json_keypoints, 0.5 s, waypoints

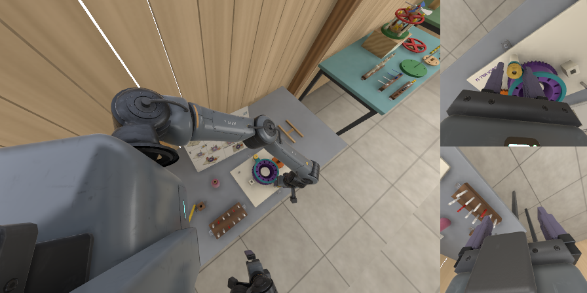R 254 -197 220, 0 0 -100, 0 -100 0, 94. L 529 106 89, 0 0 -100, -94 34 0, 40. Base. Head 80 68. Camera 170 56 955, 6 37 -93, 98 -17 0
{"right": {"points": [253.8, -196.7, 340.1, 253.8, -139.7, 220.1, 253.8, -253.7, 220.1]}, "left": {"points": [528.9, 106.0, 209.1, 500.4, 116.5, 89.2, 556.8, 96.1, 89.0]}, "base": [0.0, 0.0, 0.000], "head": [1.397, 1.188]}

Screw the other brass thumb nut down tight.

{"right": {"points": [253.7, -196.7, 340.1, 253.7, -139.7, 220.1, 253.7, -253.7, 220.1]}, "left": {"points": [528.3, 106.2, 208.5, 499.4, 97.2, 88.6, 556.6, 115.2, 88.5]}, "base": [-0.3, 0.0, 0.000], "head": [1.396, 1.188]}
